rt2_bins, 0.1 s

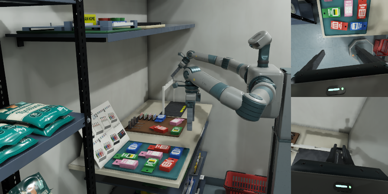R 717 -747 279, 64 -5 -77, -8 -100 0, 24. L 443 458 268, 0 0 -100, 0 -100 0, 128. Base. Camera 333 1854 788, 23 -94 -26, -97 -24 -2

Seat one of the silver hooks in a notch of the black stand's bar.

0 128 128 126 128 128 128 216 128 128 128 128 128 128 0 128 128 128
